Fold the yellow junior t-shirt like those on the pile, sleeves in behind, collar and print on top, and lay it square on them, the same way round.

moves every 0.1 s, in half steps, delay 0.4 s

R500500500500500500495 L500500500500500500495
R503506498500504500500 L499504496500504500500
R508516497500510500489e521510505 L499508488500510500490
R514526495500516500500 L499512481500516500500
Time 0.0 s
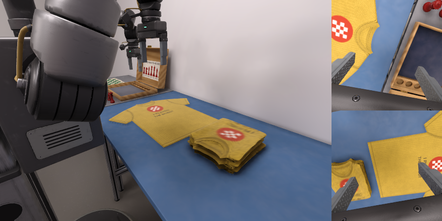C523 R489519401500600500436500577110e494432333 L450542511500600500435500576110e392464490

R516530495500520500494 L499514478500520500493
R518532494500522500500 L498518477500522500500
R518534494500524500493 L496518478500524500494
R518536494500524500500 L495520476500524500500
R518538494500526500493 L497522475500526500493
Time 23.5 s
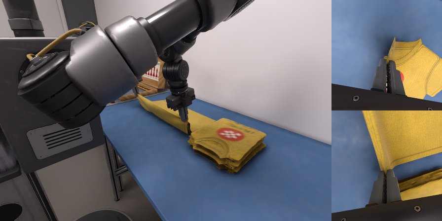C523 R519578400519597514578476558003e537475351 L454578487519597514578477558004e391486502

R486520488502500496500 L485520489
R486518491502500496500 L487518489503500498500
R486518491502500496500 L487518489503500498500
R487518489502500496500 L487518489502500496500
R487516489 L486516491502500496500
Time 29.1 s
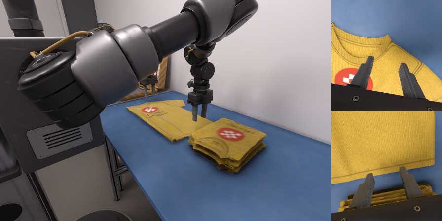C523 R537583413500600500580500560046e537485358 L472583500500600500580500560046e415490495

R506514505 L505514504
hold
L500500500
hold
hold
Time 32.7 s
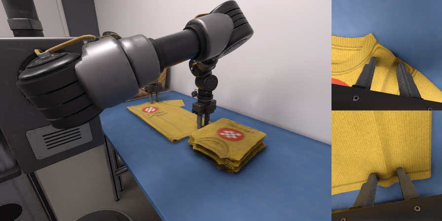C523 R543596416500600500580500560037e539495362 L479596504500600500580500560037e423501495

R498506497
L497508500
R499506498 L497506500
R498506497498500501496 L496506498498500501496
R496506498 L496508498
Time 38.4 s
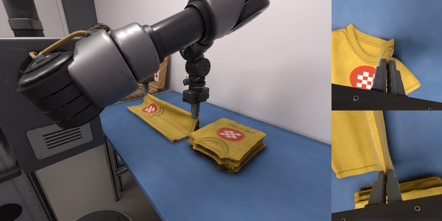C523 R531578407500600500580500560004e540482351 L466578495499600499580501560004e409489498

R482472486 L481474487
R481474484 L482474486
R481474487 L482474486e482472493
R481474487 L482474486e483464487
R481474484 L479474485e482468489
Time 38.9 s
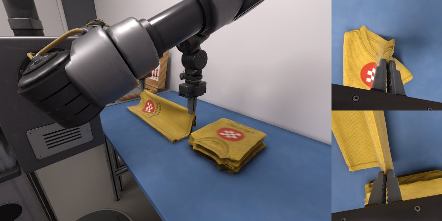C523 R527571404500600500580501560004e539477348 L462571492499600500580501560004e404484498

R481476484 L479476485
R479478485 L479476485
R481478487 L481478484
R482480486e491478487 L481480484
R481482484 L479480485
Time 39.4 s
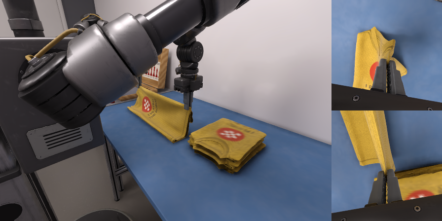C523 R522564399500600500580501560004e537472344 L457564488499600499580501560004e399477496

R479482485 L479482485
R479484485 L481484487
R479486485 L481486487
R481488484 L482488486
R481488484 L481488484e484484495
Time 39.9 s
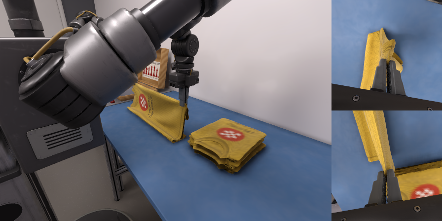C523 R517559396500600499580501560004e536467341 L452559484499600499580501560004e394474496

R482488486 L481488484e483478490
R482490486 L481490487e483480490
R482492486 L481492487e484482492
R483492487 L483492487
R482492489 L483492487
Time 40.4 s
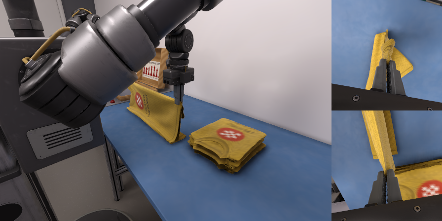C523 R512555392500600499580501560004e535465338 L447555480499600499580501560004e390471495

R485494489 L485494489
R487496489 L486496491
R492498493 L492496493
L498498497
hold
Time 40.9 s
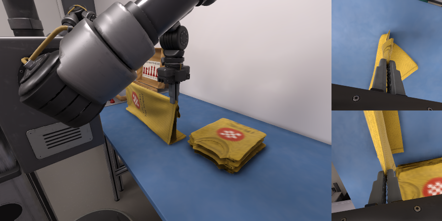C523 R507553389499600499580501560004e534462336 L443553477499600499580501560004e386467493

hold
hold
hold
hold
hold
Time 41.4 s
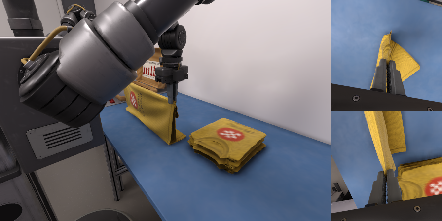C523 R506553388499600499580501560004e534462336 L441553476499600499580501560004e384467493

hold
hold
hold
hold
hold
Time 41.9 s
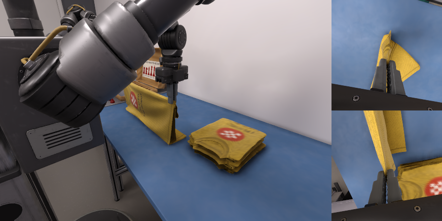C523 R506553388499600499580501560004e534462336 L441553476499600499580501560004e384467493

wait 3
R500502500502500499500 L500504500
R501504502 L501506502502500499500
R502508503 L501508502
R502508503 L504508502
R505510504 L505510504
R506510505 L506510505
R509510506 L506510505
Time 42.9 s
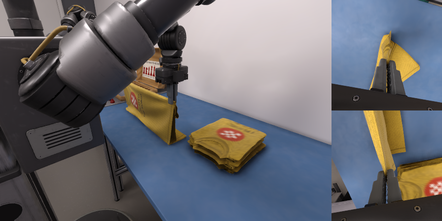C523 R506554388500600500580500560004e534462336 L441554476500600500580500560004e384467493

R510510507498500501500 L509510506
R514510509 L514510509500500503500
R515510511500500503500 L517510513498500504500
R519512513498500504500 L519512513
R521512515 L521512515497500502500
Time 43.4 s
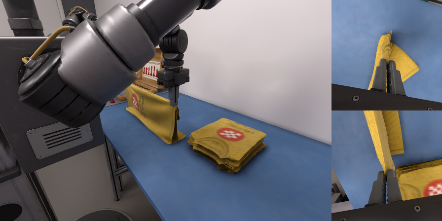C523 R508556389500600500580500560004e535464338 L443556477500600500580500560004e386469494

R521512515498500501500 L522512516
R521512515500500503500 L519514516500500503500
R521514515498500504500 L518514514498498504500
R519516513498500504500 L518514514498500504500
R517516513495500504500 L518516514498500504500
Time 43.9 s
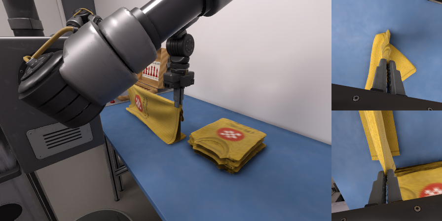C523 R512559393497600498580503560004e536467340 L448559481497600498580504560004e391471495

R515516514495500504500 L517518513498500504500
R517518513498500504500 L515518511496500505500e526506496
R518520511498500504500 L517518513496500505500
R517520510496500505500 L518518511498500504500
R517518513496500505500 L518520511498500504500
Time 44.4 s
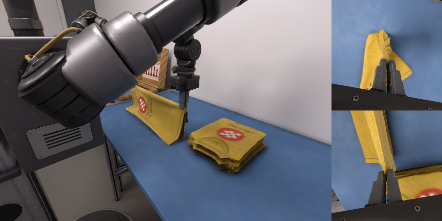C523 R517563396494600496580507560004e538471343 L452563484494600496580507560004e398474495

R515520514496500505500 L515520514495500504500
R517520513 L515522514495500504500
R515522511497500502500 L515522511498500504500
R515522511496500505500 L515520511498500504500
R515520511496500505500 L515520511496500505500
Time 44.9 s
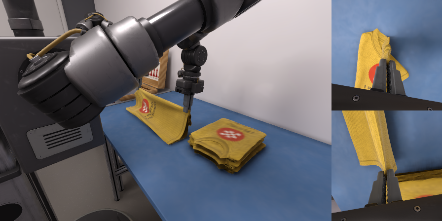C523 R521568400489599492579513559004e539476347 L457568488489599493579513560004e405476494

R517520513496500505500 L517520513496500505500
R517522513 L517522513496500505500
R517522513498500504500 L517520513498500504500
R515520511496500505500 L515522511498500504500
R515520511496500505500 L515520511496500505500
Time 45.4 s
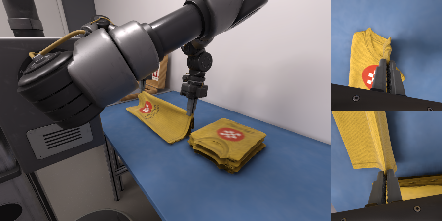C523 R525574403485598489579518559004e539480352 L461574491485598489579518559004e412481493

R515520511496500505500 L515522511496500505500
R515522511 L515520511498500504500
R514520509497500502500 L514520509498500504500
R514520509496500505500 L513520511498500504500
R513518511496500505500 L513520511496500505500
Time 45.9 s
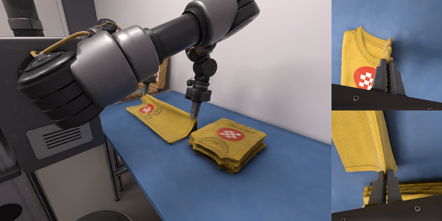C523 R530579406481597486578523558004e538485357 L465579494481597486578524558004e421486491

R513518511498500504500 L513520511496500505500
R511518509497500502500 L511518509498500504500
R511518509497500502500 L510518507498500504500
R511516509 L511516509
R511516509500500503500 L511516509498500501500
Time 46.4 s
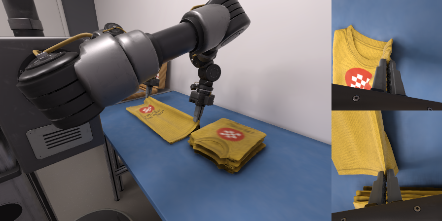C523 R533584409477596483577528558004e537490363 L469585497477596483577528558004e429491488

R512516506 L510514507498500501500
R510516507498500501500 L509516506
R508514507498500501500e495524516 L509516506500500503500
R508514507498500501500 L508514507
R508512504498500501500 L509512506498500501500
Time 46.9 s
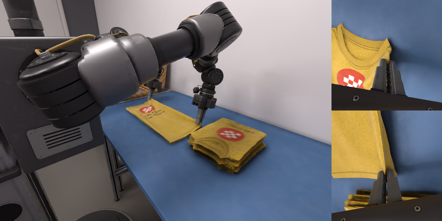C523 R536589411475595482576531557004e535495368 L471589499475595481576531557004e436497485

R508510504498500501500 L506510505498500501500
L504506502
L501502502
R502500499
hold
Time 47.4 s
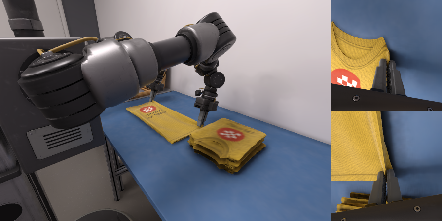C523 R539592413473594480575533557004e533500372 L474593501473594480575533557004e441502481

hold
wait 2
R500500500500500500510 L500500500500500500510
R500500500498500501514 L500500500500500500515
R502500499 L502500499
R502498499500500500513 L502498499498500501509
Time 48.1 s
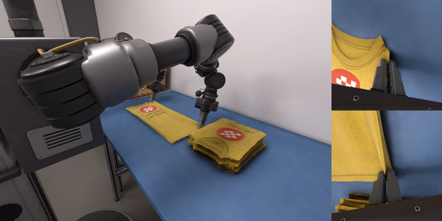C523 R539593413473594480575534557004e533501373 L474593501473594480575534557004e443504480

L502496499500500500500
R501496502502500499505 L503496500502500499505
R505492504504500495500 L504492502504500495500
R506488505505500494505 L506488505505500494506
R506484505507500492500 L506482505507500492500
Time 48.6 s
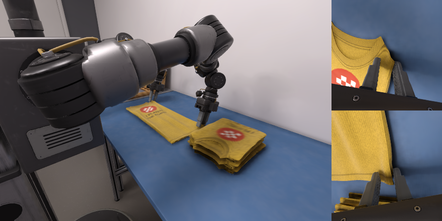C523 R539593413473594479575534556024e532501374 L474593501473594480575534556024e443504480

R505482504507500492507 L505480504507500492506
R504480502507500490500 L504480502507500490500
R503478500508500487507 L502480503508500487507
R500476500509500486500 L501476502509500486500
R498474501511500485508 L499474498511500485508
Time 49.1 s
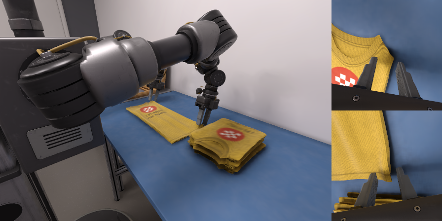C523 R541590414477596483577528558040e534498371 L476590502477596484577528558041e440501482

R497472500512500486500 L498470497511500485500
R498470497512500486500 L498470497511500485500
R498480497 L498480497
R497492500502500496500 L499492498502500496500
hold
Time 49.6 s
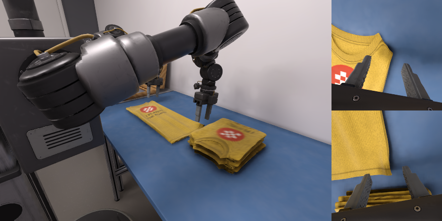C523 R541585414489599491579514559056e537492364 L476585502488599492579514559056e430493488

R501502502
hold
R493500498500504500500 L504500495500504500500
R479498495500512500500 L507500490500512500500
R468498496502518499500 L513498483499518498500
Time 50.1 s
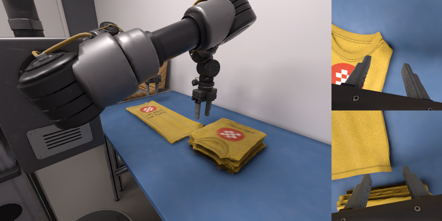C523 R540581414494600496580507560056e538488359 L476581502494600496580507560056e423489491

R462496495502522499500 L515498479499522498500
R458496496502526499500 L518498477499526498500
R456496497502528499500 L518498477499528498500
R454498499502528499500 L518498474499528498500
R450496499502530499500 L520498473499530498500e516504491
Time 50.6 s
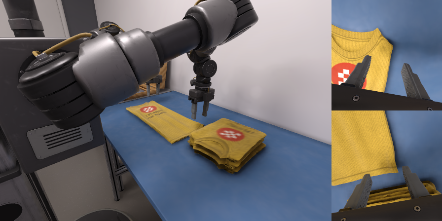C523 R537581413494600496584507554056e539488358 L477581500494600496584507554056e424489491

R448496500500532500500 L522498472499532498500e516506491
R445498503500534500500 L522498469499534498500e521504487
R445500506500534497500 L524498468499534498500
R443498507500536497500 L522500466499536498500
R444498508502536499500 L522500466499536498500
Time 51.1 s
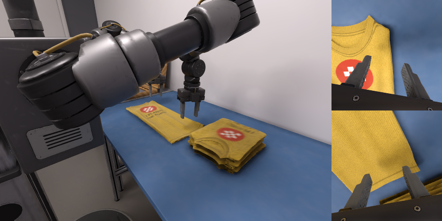C523 R524580413495600499596505529056e540488357 L483581493495600496595506529056e428488488

R444500511502536499500 L522500466499536498500
R443500514502538499500 L526498464499538498500
R445500516502538499500 L526500464499538498500
R444500521502538499500 L526500464499536498500
R440502524502536499500e463498547 L526502461498536497500
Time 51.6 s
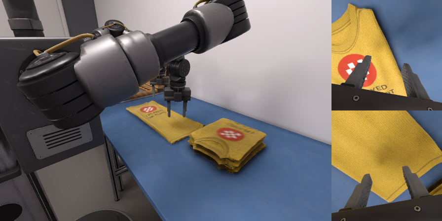C523 R511580414497600501600503501056e538489361 L488581486495600497600505501056e433488484

R438504528502536499500e454482549 L527502458498536497500
R437506529500536497500e448482550 L525504457499538498500
R440506529500536497500 L525504460499536498500
R444508528502536499500 L523506461499536498500
R451508528503534498500 L522506466499534498500
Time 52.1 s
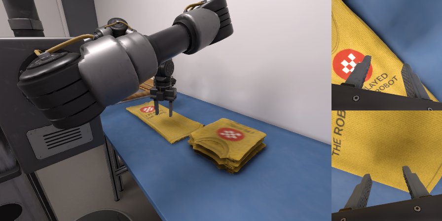C523 R497580419499600503595502468056e531490371 L495581476495600498595504468056e439487478

R457510526503534498500 L519508469499532498500
R465510523502530499500 L516508474498530497500e513510491
R471510521502526499500 L512508479499524498500e511510492
R477510519502518499500 L510510483499520498500e510508493
R482514516500514500500 L508514484499514498500
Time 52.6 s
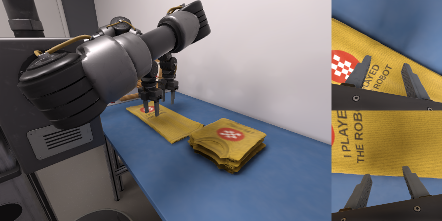C523 R481582427503600504578500437056e519490383 L502582465496600498578502437056e446487471

R485516511500510500500 L507514485500510500500
R488516511502508499500 L506516488500508500500
R491514509502508499500 L506516491500508500500
R493514508500508500500 L502516493500508500500
R495512504 L501512494
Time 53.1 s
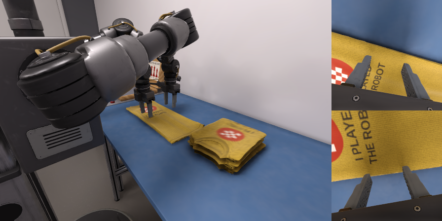C523 R475585432505600504566500424056e512493390 L504585461497600497565500424056e449489468

R498506501500502500500
L500500500
hold
hold
hold
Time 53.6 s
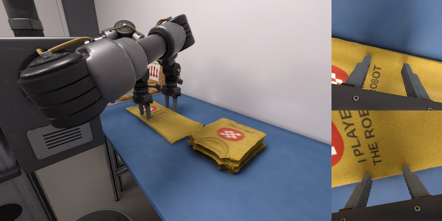C523 R472589434505600504560500420056e510496392 L505589458496600498560500420056e451491466

R500502500 L500502500
R501510502 L501510502
R501518502 L501520502
R501524502 L501524502
R501522502 L500524500
R501516502 L499518498
R500510500 L500510497
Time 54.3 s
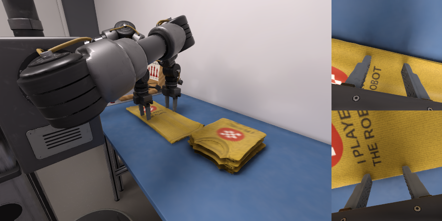C523 R473590434505600504560500420056e510497392 L505590459497600498560500420056e451492467

R500506500 L500506497
R500504500 L500508500
R500504500 L500508500
R500506500
L499506498
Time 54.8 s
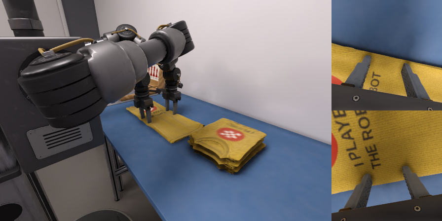C523 R473594434505600504560500420056e510500393 L506595459497600498560500420056e452495467

R500504500
R500506500 L500506500
hold
hold
L500508500
hold
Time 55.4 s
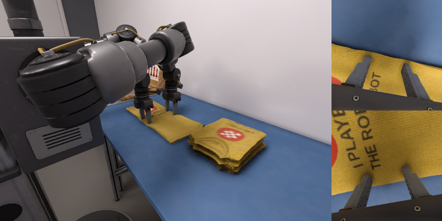C523 R473595434505600504560500420056e510501393 L506595459497600498560500420056e452496467

hold
hold
L500506500
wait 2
R500506500500500500495 L500506500499500498495
hold
R500506500500500500495 L500508500
hold
R500504500498500501495 L500506500500500500495
hold
R501506502
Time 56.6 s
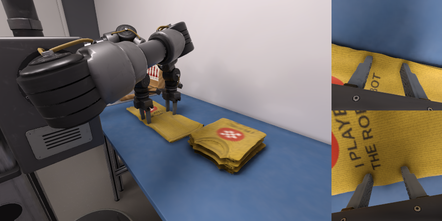C523 R473595434506600504560500420051e510501394 L506595459498600498560500420051e452496467

L500508500
R502506499500500500495 L500508500498502501495
hold
hold
hold
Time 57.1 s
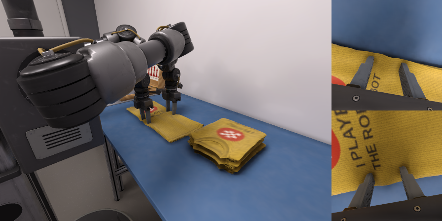C523 R473595434505600504560500420047e509501394 L506595459498600498560500420047e452496467

R501506502500500500496 L500506500500500500496
hold
L500508500
hold
R502506499500500500495 L500508500498500501495
hold
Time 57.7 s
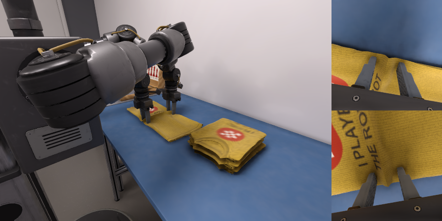C523 R473595434506600504560500420038e510501394 L506595459497600498560500420038e452496467

hold
hold
R500506500498500501495 L500506500500500500495
hold
L500508500
hold
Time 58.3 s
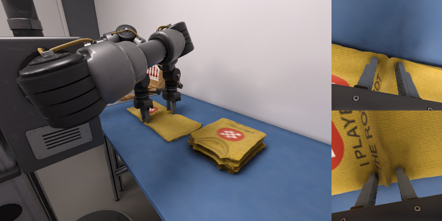C523 R473595434506600505560500420033e510501394 L506595459497600498560500420034e452496467

R501506502500500500495 L500508500500500500495
hold
hold
hold
R502506499500500500495 L500506500498500501495
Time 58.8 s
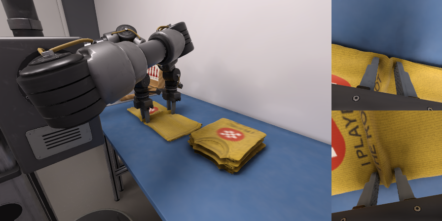C523 R473595434505600504560500420024e510501394 L506595459497600498560500420024e452496467

hold
L498508501
hold
R503506500498500501496 L500508500500500500495
hold
hold
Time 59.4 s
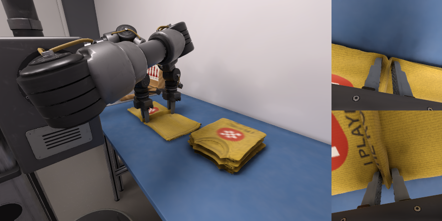C523 R473595434506600505560500420019e510501394 L506595459497600498560500420020e452496467

hold
R500506500500500500492 L500508500498500501492
R500506500500500500492 L500508500498500501492
hold
hold
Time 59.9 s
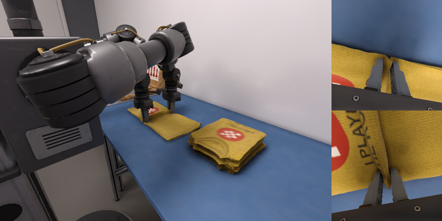C523 R473595434505600504560500420016e510501393 L506595459497600498560500420015e452496467

hold
L500506500
hold
L500508500
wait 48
R502502499 L500502500500500500500
R502498499 L500498500
R503494500 L500494500
R500488500 L500490500
R500484500 L497484500
R500482500 L498482501
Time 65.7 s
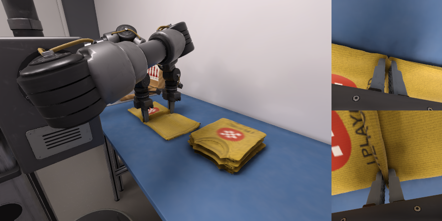C523 R473595434505600504560500420008e510501393 L506595459497600498560500420008e452496467

R500482500 L500480500
R500480500 L500480500
R500478500e493476498 L500478500
R500476500e492470496 L500476500
R499474498e488466497 L500474500
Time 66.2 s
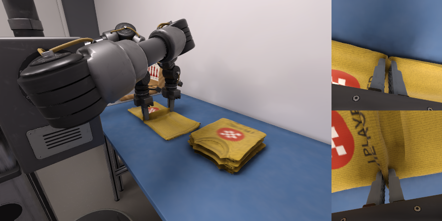C523 R473592434505600504560500420008e510499393 L505592459497600498560500420008e451494467

R499474498e491468494 L500474500
R500472500 L500472500
R500472500 L499470498
R500468500 L499468498
R500468500 L500470500
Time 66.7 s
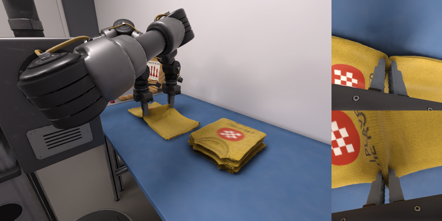C523 R473585434505600504560500420008e509493392 L505586459497600498560500420008e450490467

R500466500 L500468500
R500466500 L500466500
R500464500 L500464500
R500464500 L500464500
R500464500 L500464497
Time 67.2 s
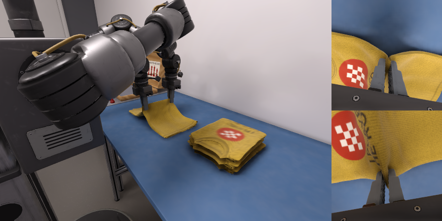C523 R473578434505600504560500420008e508487390 L505578459497600498560500420008e448485466

R500462500e486460488 L502462499
R500462500499500498500e479450485 L500460500
R499460498e482456486 L498460501
R499460498 L499458498
R500460500 L500460500
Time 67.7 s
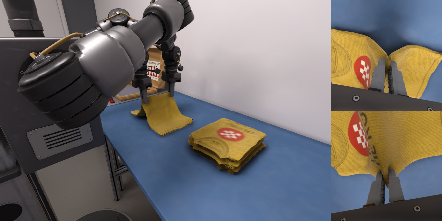C523 R473569434505600504560500420008e507481387 L505570459497600498560500420008e447480464

R500460500 L502460499
R500458500 L500460500
R500458500 L499458498
R500458500 L500458500
R500460500 L500460500
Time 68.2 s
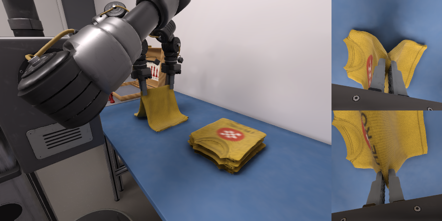C523 R473558434506600504560500420008e504471384 L506558459497600498560500420008e445473462

R500460500e483466483 L500460500
R500462500e476460478 L500462500
R500462500e477464479 L499462498
R499462498 L497464500
R500464500 L500464500
